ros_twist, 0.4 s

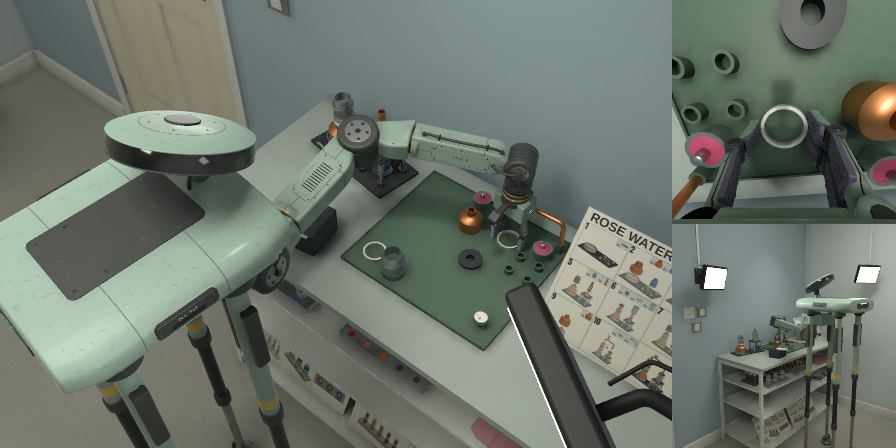R 788 -241 26, 0 0 -100, -1 100 0, 56. Base. Camera -257 -909 1442, 41 53 -75, 74 -67 -7

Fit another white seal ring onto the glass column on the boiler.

twist: {linear: {x: -0.002, y: 0.002, z: 0.020}, angular: {x: 0.00, y: 0.00, z: 0.00}}
gripper: {position: 0.048}
cmd_vel: {linear: {x: 0.000, y: 0.000}, angular: {z: 0.000}}
